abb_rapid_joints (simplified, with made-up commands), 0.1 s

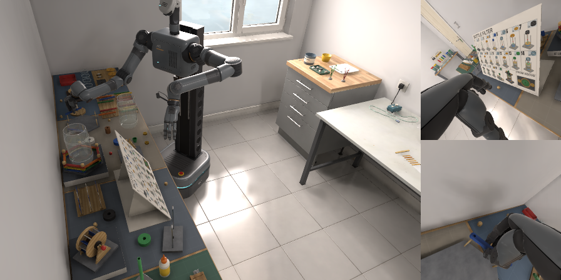R joints 31 15 -4 67 -20 -102 95, 604 -404 77, 0 0 -100, -8 -100 0, 4, tips 17 36 123, 24 57 125, 6 57 124, -14 43 57. L joints 50 91 -55 111 -122 67 -108, 544 340 204, 0 1 -100, -87 -50 0, 96, tips 17 13 122, 29 -106 123, 6 -107 125, -18 -107 121. Torso joints 702. Base. Camera 1554 1175 1143, -69 -40 -61, -53 84 6
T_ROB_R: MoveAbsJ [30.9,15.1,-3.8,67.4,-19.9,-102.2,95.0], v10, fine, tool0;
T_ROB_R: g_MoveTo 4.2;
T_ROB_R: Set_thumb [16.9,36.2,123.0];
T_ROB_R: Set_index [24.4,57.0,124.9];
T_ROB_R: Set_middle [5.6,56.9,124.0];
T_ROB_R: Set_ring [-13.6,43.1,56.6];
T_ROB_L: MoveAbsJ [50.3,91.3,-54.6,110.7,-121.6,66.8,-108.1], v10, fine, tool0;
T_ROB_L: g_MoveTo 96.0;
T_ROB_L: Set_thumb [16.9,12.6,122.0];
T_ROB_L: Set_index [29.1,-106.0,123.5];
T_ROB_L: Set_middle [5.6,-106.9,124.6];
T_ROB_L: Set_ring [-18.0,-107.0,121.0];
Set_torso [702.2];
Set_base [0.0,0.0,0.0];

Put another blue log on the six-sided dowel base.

T_ROB_R: MoveAbsJ [30.6,15.1,-3.8,67.5,-19.9,-102.0,95.0], v20, fine, tool0;
T_ROB_R: g_MoveTo 0.0;
T_ROB_R: Set_thumb [23.1,71.3,105.0];
T_ROB_R: Set_index [22.4,36.0,114.9];
T_ROB_R: Set_middle [5.6,40.5,115.2];
T_ROB_R: Set_ring [-13.4,42.7,56.5];
T_ROB_L: MoveAbsJ [50.3,91.3,-54.5,110.7,-121.6,66.8,-108.0], v10, fine, tool0;
Set_base [-0.2,0.0,0.0];
